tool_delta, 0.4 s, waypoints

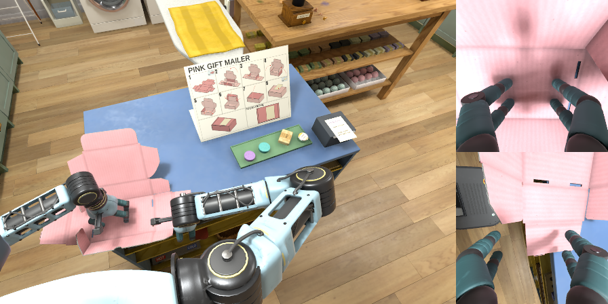R -131 793 263, -17 96 22, -20 -25 95, 98, tips 19 -56 131, 19 59 131, -19 58 131, -19 -58 131. L -366 810 279, 0 100 0, -98 0 -20, 59, tips 18 38 131, 19 -38 131, -19 -37 131, -19 38 131. Base. Camera 1627, 2 83 56, 100 -2 0

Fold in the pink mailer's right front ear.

R535512495488508498464t500520500i500481500m500480500r500519500 L500502508500500500502t500500500i500499500m500498501r500499500
